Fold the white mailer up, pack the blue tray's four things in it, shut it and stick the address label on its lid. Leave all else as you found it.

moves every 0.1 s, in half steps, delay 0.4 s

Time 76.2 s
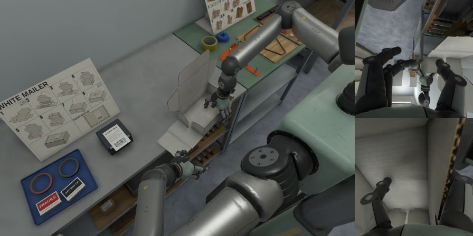C556 R545737414490599502570508429101t500440645i523558647m500559646r477558647e605629450 L515726344550569551429499570044t500559645i523465647m500498637r477443647e483634244

Re486518491 L500484503m500509491e500484500
Re483512491 L500476503m500509491e499474501
Re483512491 L500474503m500507492e499472501
Re486516491 L500478503m500504493e499476501
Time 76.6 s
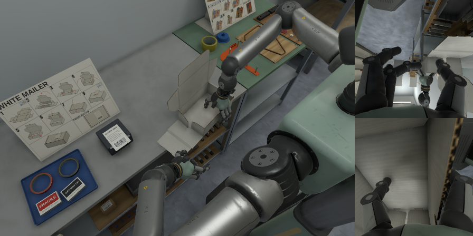C556 R545737414490599502570509429102t500439645i523558647m500559646r477558647e605629450 L515725344550569552429499570030t500559645i523465647m500511628r477443647e483634243

R513538499e486518491 L499480504m500502495e500480500
Re490522493 Lm500501495
Lm500501495
L500500503m500500495
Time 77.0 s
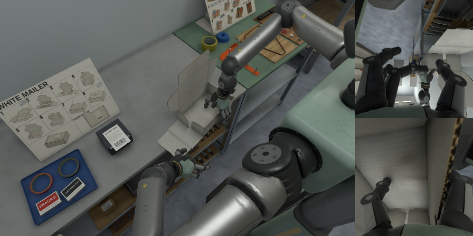C556 R545737414490599502570509429102t500439645i523558647m500559646r477558647e604627449 L515720344550569551429499570020t500559645i523465647m500521617r477443647e483628243

Lm500500496
Lm500500496
L500502503m500500496
Rt500516502 L508534494499498501500m500500496
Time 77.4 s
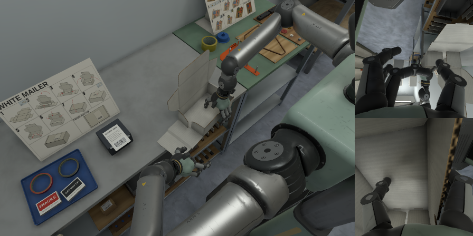C556 R545737414490599502570509429102t500439645i523558647m500559646r477558647e604626449 L515718344550569551429499571019t500559645i523465647m500523609r477443647e483627244

L514574483497496500500m500500496
L514594480499494499500m500500496
L509596486499494499500m500499496
L496590496m500499496
L484576507500496500500m500499496e484538535
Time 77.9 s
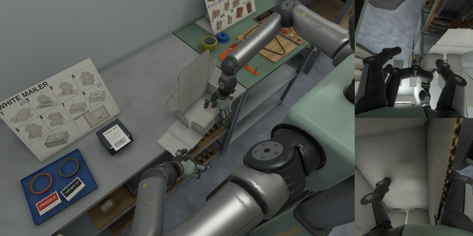C556 R545737414490599502570509429102t500439645i523558647m500559646r477558647e604626449 L516726342550570552428500570019t500559645i523465647m500523604r477443647e482629245

Rt500515503 L475546520
L465514532500498503500
L477478528507494507500
L497448517518490516500
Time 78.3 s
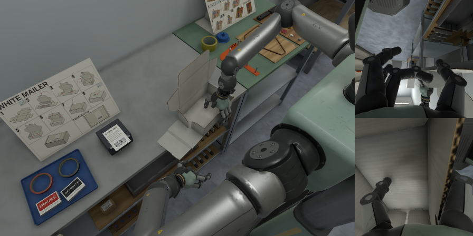C556 R545737414490599502570509429101t500440645i523558647m500559646r477558647e604626449 L516745340549569553426501567020t500559645i523465647m500522599r477443647e479638252

L516438518523486523500
L524442530524484524500t500504499
L528448540524482524500t500507499
L531456545524480524500t500510499
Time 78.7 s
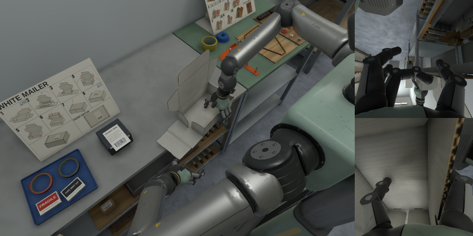C556 R545737414490599502570509429101t500440645i523558647m500559646r477558647e604626449 L511742346542568560423491564020t500559645i523465647m500521597r477443647e479637251

L535464552523478525500t500509499
L535474558521476527500
Rt500516503 L534480562516474524500t500499500
L530486564508474520500t500493501
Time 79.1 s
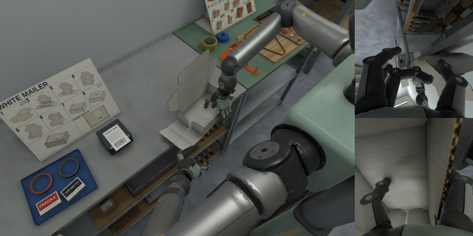C556 R545737414490599502570508429102t500439645i523558647m500559646r477558647e604626449 L516730353521562576420466550026t500565644i523465647m500521597r477443647e482635246

L524486566497480520500t500487501
L513482564483488520500t500484501e497572574
L504482555477496517500t500484500
L497484545477502511500t500490500
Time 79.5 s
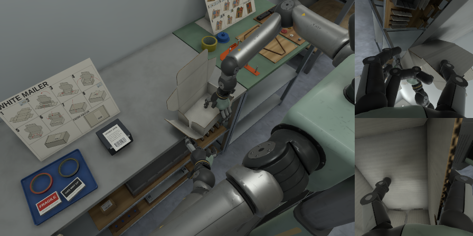C556 R545737414490599502570508429102t500439645i523558647m500559646r477558647e604626449 L523725366496554584420448530029t500568644i523465647m500521597r477442647e481652256

Rt500517503 L496484541477504508500t500500501
L496484538479504510500t500508500e466468565
L497490531482504507500t500511500e466462565
L493494524484504504500t500513498e472462565
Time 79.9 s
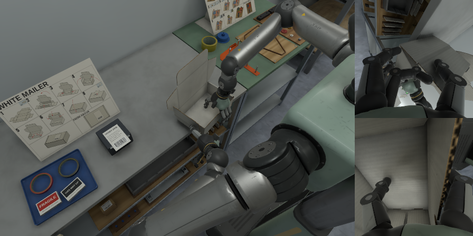C556 R545737414490599502570508429102t500439645i523558647m500559646r477558647e603626449 L524722377485564575425443534013t500552645i523465647m500521597r477442647e479661269

L493498518486504503500t500514497e477470571
L489498517486502506500t500514497e482476586
L486500517486502506500e490478589
L486498520484502504500t500503500
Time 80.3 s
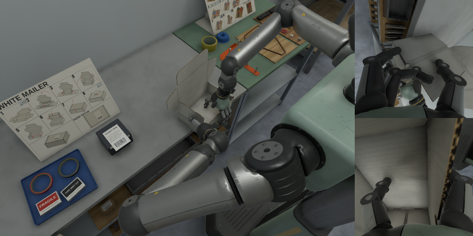C556 R545737414490599502570509429102t500439645i523558647m500559646r477558647e603626449 L523719383483572567429444542022t500561645i523465647m500521597r477442647e472654282

L491500523480506506500t500494502
L501502530472512511500t500484504e511462644
L507506533462520513500t500477504e517434653
L504512530458522506500t500475502e517422613
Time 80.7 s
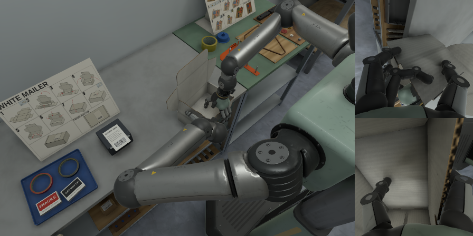C556 R545737414490599502570509429102t500439645i523558647m500559646r477558647e603626449 L521717386481577561432445548034t500573643i523465647m500521597r477442647e470649299

L500518523458520497500t500477501r500502500e514426574
L497520517456516490500t500486500r500504500e513432558
L493518513458510483500t500499500i500501499r500506500e514448542
L492518511459502479500t500512499i500502499r500507501
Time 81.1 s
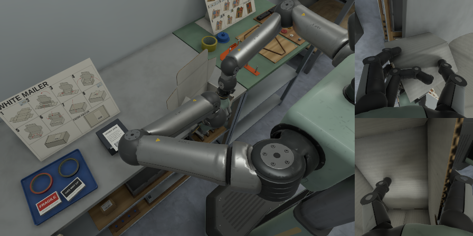C556 R545737414490599502570509429101t500440645i523558647m500559646r477558647e603626449 L521718392483588545442454568019t500558646i523465647m500521597r477441646e472638324

L492516508458496477500t500518497i500502499r500508501e517488534
L489516503458494477500t500521495r500508502e523474545
L484516496463498477500e518466535
L477512483473510473500t500496502i500499501r500499500e501482504
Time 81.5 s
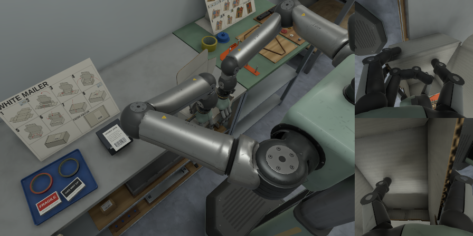C556 R545737414490599502570509429102t500439645i523558647m500559646r477558647e604627449 L521721394496598518445483582012t500552646i523466646m500521597r477442646e474627334

L475514477484516476500t500488505e489502486
L483530483493508484500t500486506r500498499e493512493
L493534490493498499500t500485505e504514513
Rt500516503 L492526492486488514500t500485505m500500504r500502500e517510534
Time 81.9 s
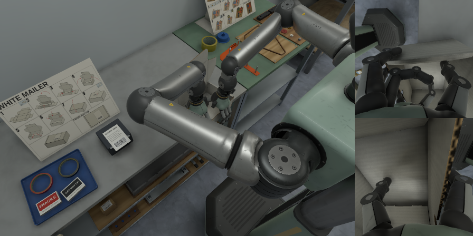C556 R545737414489599502571509430102t500439645i523558647m500559646r477558647e603626449 L520724393513599493446513584031t500570642i523466646m500521597r477443647e477622340

L490520487477482520500t500485503m500501504r500504500e530504547
Re489522494 L486516483477480517500e531490545
L483510480480480511500t500500497m500500502r500505501e524482533
L479504476483482508500t500503495r500507502e511492517
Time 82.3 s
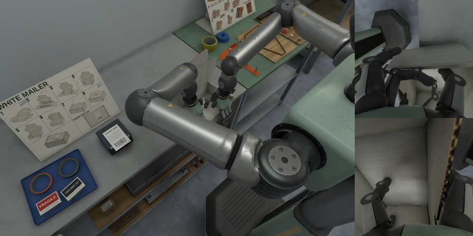C556 R545737414490599502570509429102t500439645i523558647m500559646r477558647e603627449 L519725392513599491449515584023t500562646i523465647m500522594r477440646e478622341

L477508475487486504500t500503494m500499500r500510503
L480516480494490497500t500504495r500509503
Rt500518503 L483524483497492497500t500501499
L483530486496492499500t500497504r500504501
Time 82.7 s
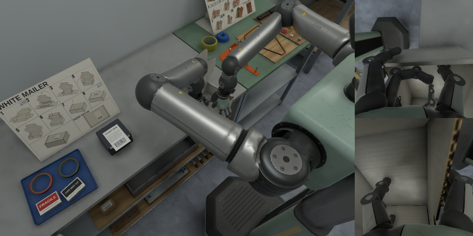C556 R544737414489599501571509430102t500438645i523558647m500559646r477558647e603626449 L519725392505598483441516579024t500563644i523465647m500522598r477442646e484619349

Rt500519502 L482532487
R518538504t500520502 L482528484t500492506r500496498
R518540504t500521502 Lt500490506m500500505r500495497
L482524482m500499506r500495497
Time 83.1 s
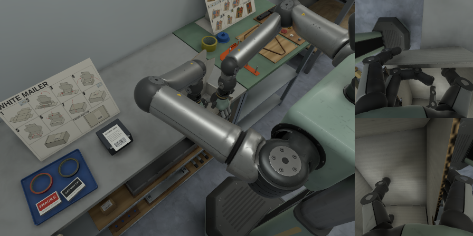C556 R544738413489599501572508431104t500437645i523558647m500559646r477558647e603626449 L519727391507599484443517580028t500567641i523465647m500522595r477446648e483620347

Lt500489506m500499506r500496497
Rt500521503 L480518477487488501500t500487505r500500499
Rt500522503 L475510477482484507500t500487503m500499502r500502501
L470502476479480510500
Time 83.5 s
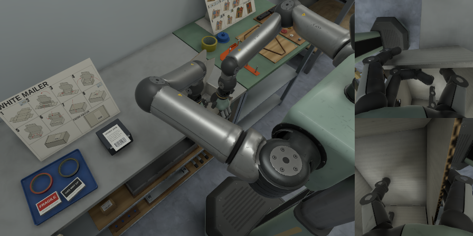C556 R544738413489599501572509431104t500437645i523558647m500559646r477558647e603626449 L519728392506599485442515580025t500565645i523465647m500522598r477441646e483621348

L469496472479478510500t500500496m500500496r500504503e514490517
Rt500523503 L473492476483480508500t500503495r500507504e511482514
L477490480t500503494m500501494r500508503e507482507
L483490483t500502495m500500496r500511503e503484500
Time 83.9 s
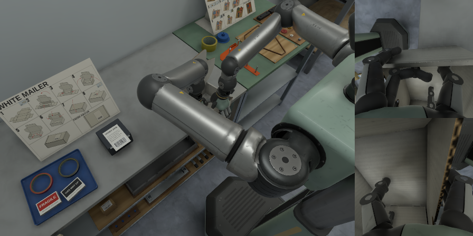C556 R544738413488599501572509432103t500437645i523558647m500559646r477558647e603626449 L518727392502598481439516578023t500562647i523465647m500521601r477439645e485620351

Rt500524503 Lt500500497r500510501
Lt500497502m500499501r500506500
hold
Rt500525502 L483496491
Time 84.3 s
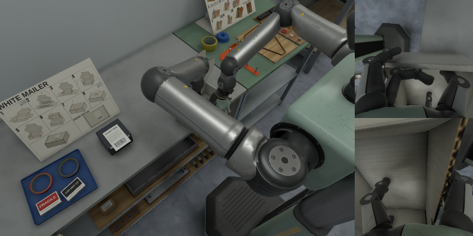C556 R543738413489599501573509432104t500437645i523558647m500559646r477558647e603626449 L516726390501597475436519574026t500566641i523465647m500522594r477443648e488616353

L483498489503494500500
Rt500526502 L480500486510504490500t500491505m500500506r500497498
L480504483513508484500t500490506m500499506r500495497
Rt500526502 L483516486508502489500t500490505m500498507r500495496
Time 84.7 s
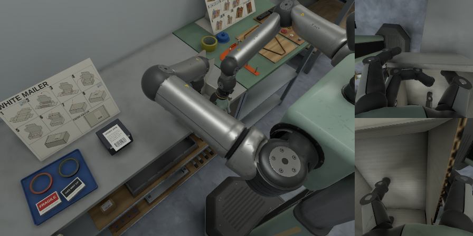C556 R543738413489599501573509432104t500437645i523558647m500559646r477558647e603626449 L516726390501597475436520574027t500567642i523465647m500522594r477444648e488616353

R524540504 L487528487t500491504m500497509r500497498
Rt500527502 L487534487497494497500t500494502m500496509r500501501
R525542506 L487538487496492499500t500498500m500495510
L487544487494494500500
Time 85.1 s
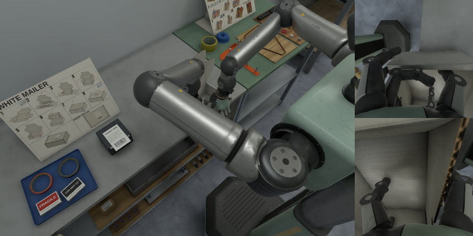C556 R543738413489599501573509432103t500438645i523558647m500559646r477558647e603626449 L515725390507598483443518580021t500561647i523465647m500523593r477441645e482615346

Rt500528502 L486544486492496500500t500502496m500500505r500502501
L486542486t500505494m500500505
Lm500500506
R524542504t500529502 Lt500508495m500498508
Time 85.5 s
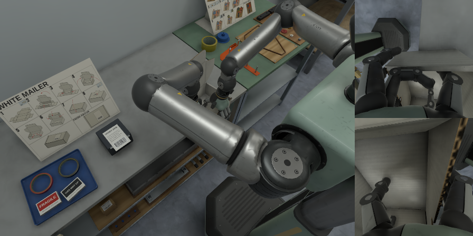C556 R543738413488599501573509432104t500437645i523558647m500559646r477558647e603627448 L515726390506599485442516580021t500559647i523465647m500521588r477441646e482616346

Lt500508498m500497511
L486524494492492497500t500505501m500497510
L493506499489490497500
R525542506 L507496499483488497500
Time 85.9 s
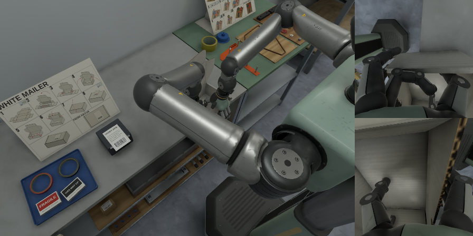C556 R543738413488599501573509432104t500437645i523558647m500559646r477558647e603627448 L516727389505599485442515580026t500563642i523465647m500520580r477442646e482617347

Rt500529502 L528494494476486496500t500490504m500500506
L542500489472484494500t500485505m500500506
R528540503 L541512487472486491500t500485505m500502504
L524518487479490493500t500487504m500502503
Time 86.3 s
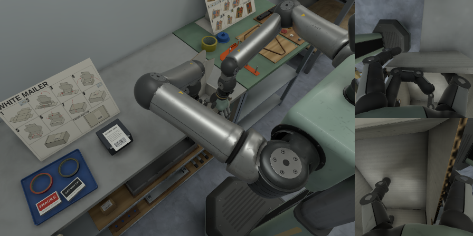C556 R543738413488599502572510432103t500438645i523558647m500559646r477558647e603627449 L516726390506598479439520576032t500568643i523465647m500518586r477442646e484617349

L504510487490496496500t500495502m500502503
Rt500527503 Lt500505499m500502503
Lt500514496m500502504
Rt500526503 Lt500515494m500502503
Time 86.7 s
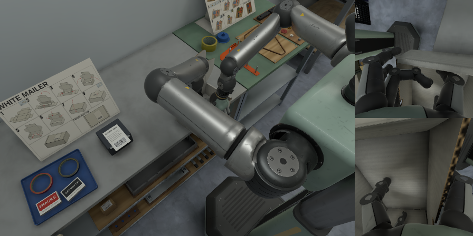C556 R543738413488599501572509431102t500439645i523558647m500559646r477558647e603626449 L524728386513592463434536565018t500555648i523465647m500519592r477442646e490622357

Lt500514494m500501502
L494502500t500513494
Rt500528502 L500500503500500500500t500511494
Lt500506497
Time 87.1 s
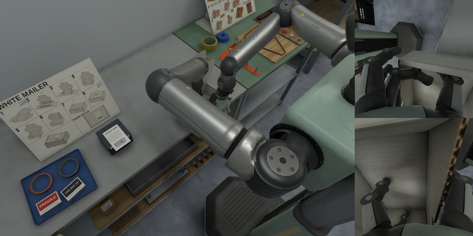C556 R543738413489599501572509432103t500438645i523558647m500559646r477558647e603626449 L524728386514591462435538566022t500561646i523465647m500521596r477442646e490622356

Lt500498502
Rt500528502 Lt500488506
Lt500490506
Rt500528502 Lt500488506
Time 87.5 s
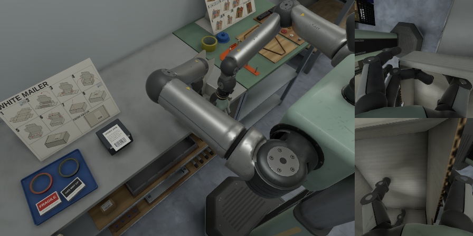C556 R543738413489599501572509431103t500438645i523558647m500559646r477558647e603626449 L524728385514591462435538566033t500573640i523465647m500522597r477442646e490622356

Lt500486505
L500502497t500485504
L496502493499498501500t500489501
L490500487497496503500t500496498e499492496
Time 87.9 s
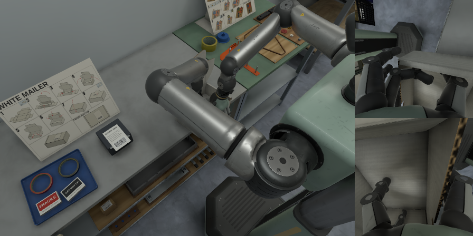C556 R543738413488599501572509431103t500438645i523558647m500559646r477558647e603626449 L524728386514591462435537566025t500565645i523465647m500522597r477442646e490622356

Rt500528502 L486496480t500502495e497480494
L483492477t500504494e494476492
L479488479t500508494e492482489
L479486482t500509495e492492489
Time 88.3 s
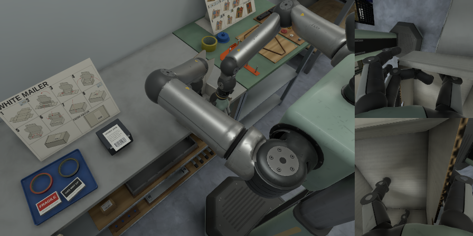C556 R543738413488599501572509432103t500438645i523558647m500559646r477558647e603626449 L524728385514592463435537566017t500556647i523465647m500522597r477442646e490621356

L479486484t500508499
Lt500496504
Rt500529502 Lt500490506
Lt500490506
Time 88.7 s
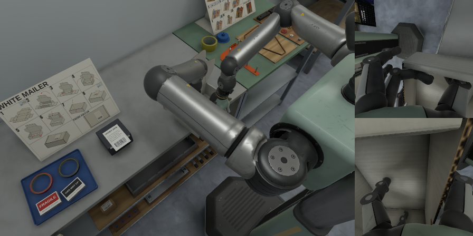C556 R543738413488599501573509432103t500438645i523558647m500559646r477558647e603626449 L523726384515591462437539568028t500567641i523465647m500522597r477442646e489618355

Lt500490506
L483496489496492507500t500487506
L475490491496498507500t500482505
L469488491499504504500t500479503
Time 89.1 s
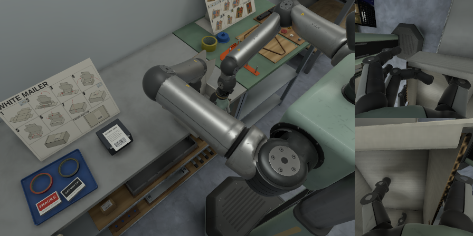C556 R543738413488599501573509432103t500438645i523558647m500559646r477558647e603626449 L522726384515591462438538568029t500569643i523465647m500522597r477442646e488617354

L467488484506508500500t500485500
L467490479511510497500t500494498
L469498477513508496500t500501495
L472510480511506497500t500503494m500500502
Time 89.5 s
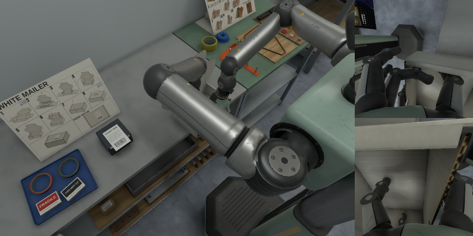C556 R543738413488599501573509432103t500438645i523558647m500559646r477558647e603626449 L520725384514591462442539572022t500561648i523465647m500522597r477442646e489616355

L476522487t500507494m500499504
L480530491t500509496m500498508
R525542506t500530502 L480536494t500509499m500496509
L480538494t500499503m500495510
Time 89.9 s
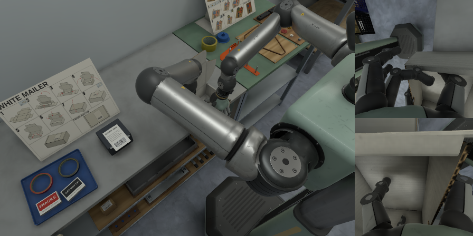C556 R543738413488599501573509432103t500438645i523558647m500559646r477558647e603626449 L518724382516594469455535582020t500560644i523465647m500523593r477442646e484614348

R525544506
Rt500530501 L482534490t500492505m500501504
Lt500490505m500502502
L483534489t500490505m500504500
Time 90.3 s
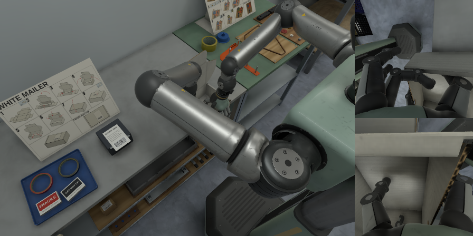C556 R543738413488599501573509432103t500438645i523558647m500559646r477558647e603627448 L517726383514595471454532583028t500566642i523465647m500520589r477442646e484615348

Rt500530501 L486524491t500490505m500504500
L490500499m500504499
L499474507494492500500t500491502m500505499
L506450514506488506500t500499497m500500506
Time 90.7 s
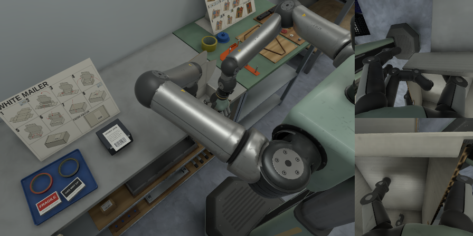C556 R543738413488599501573510432103t500438645i523558647m500559646r477558647e603627448 L517726383513595473454530583028t500563645i523465647m500518587r477442646e483615348

R530542501 L510434521520484514500t500503495m500499508e490450473
R530540501t500526502 L513436527530482521500t500503494m500499508
Ri500500499 L510458524523486517500t500503497m500500506
Rt500526502 L504484513510494507500t500501500m500501504
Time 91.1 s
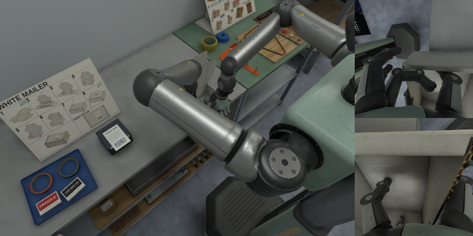C556 R543738414488599502572510432100t500441645i523558647m500559646r477558647e603626449 L517721385512596475450528582018t500557648i523465647m500522587r477442646e483612346

Lt500500502
hold
Rt500526502 L501500501
R530540504
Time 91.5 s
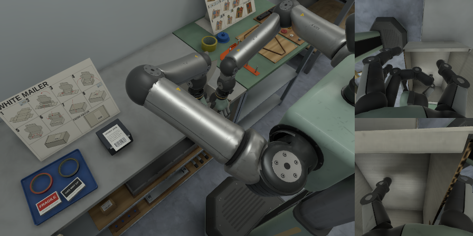C556 R543738413489599501572509431101t500440645i523557646m500559646r477558647e603626449 L518711389503600491441509580022t500561643i523465647m500521596r477442646e482604342

L503498503t500499500
Rt500526503 L503496506503498503500
Rt500525503 L504492507506498506500
L504494507
L503498506501500501500
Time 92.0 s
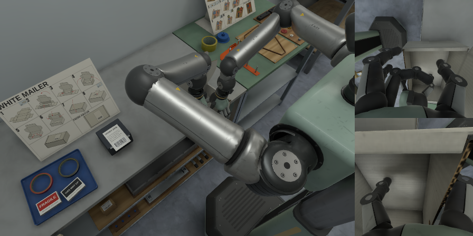C556 R543738413489599501572509431101t500439645i523558646m500559646r477558647e603626449 L518712389503600491441509580021t500561645i523465647m500522597r477442646e481604342

hold
hold
Lt500488500i500489500m500487524r500513500
Lt500491500i500486500m500431549r500509500
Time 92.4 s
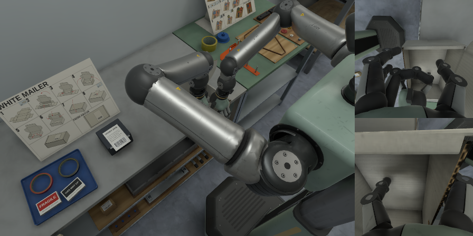C556 R543738413489599501572509432103t500438645i523558646m500559646r477558647e603626449 L519710390501600494440505580020t500560645i523465647m500522597r477442646e482603342

Lt500496500i500484500m500432544r500503500
Rt500527502 Lt500505500i500487499m500441522r500494500
Lt500509500i500488500r500490500
Lt500510500i500488500m500479500r500490500
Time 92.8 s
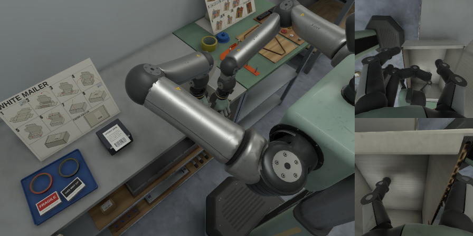C556 R543738413489599501572509432103t500438645i523558646m500559646r477558647e603626449 L518710390501600494440505580028t500553645i523458647m500507625r477451646e482603342

Lt500512500i500488500m500483499r500491500
Lt500512500i500489500m500485500r500488500
Lt500510501i500490500m500486500r500492501
Lt500507501i500496501m500493501r500491500
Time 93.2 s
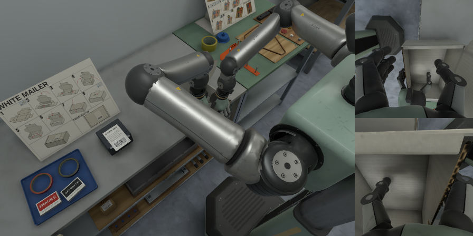C556 R543738413489599501572509432102t500438645i523558646m500559646r477558647e603626449 L518710390501600494440505580094t500559645i523442647m500447647r477442647e482603342

Li500496500m500495500r500496500
R525538506486506480500 L503510503500496500500t500495500i500502500m500502500r500502500
R518528504489504486500 L507542507499486504500t500490499i500506499m500506499r500508500
R513516504493504490500 L513574510494476508500i500509499m500509499r500510499
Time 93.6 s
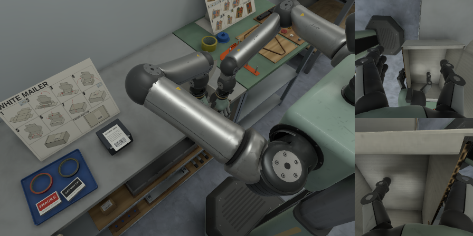C556 R543738413489599501572509432102t500439645i523558646m500559646r477558647e603626449 L518710390501600494440505580126t500572646i523429647m500428647r477430647e482603342

R517506511496508487500 L510580507494478508500t500492498i500510499m500510499r500510499
R527500521497512480500 L506574500499484507500t500497499i500504500m500504500r500503500
R548500540497518469500t500516500i500500501 L499562493t500501500i500504500m500504500r500503500
R559502551497524463500t500509499 L493552487t500501500m500503500e503532506
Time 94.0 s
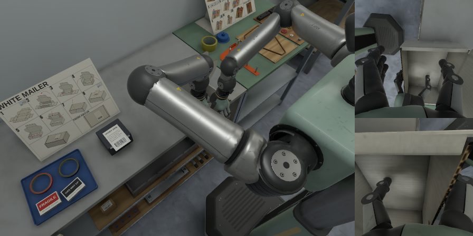C556 R543737414488599502572511432098t500443646i523558646m500559646r477558647e603626449 L519719391499600492432505573112t500564646i523435647m500434647r477436647e483609347

R549506541496518473500t500502499 L484530484t500499500e494512494
R534510528t500496500 L480510480t500499500m500501500
R520512514t500491500 L483504483t500494501i500503500m500502500r500503500
R513512504t500488500r500499500 Lt500495501
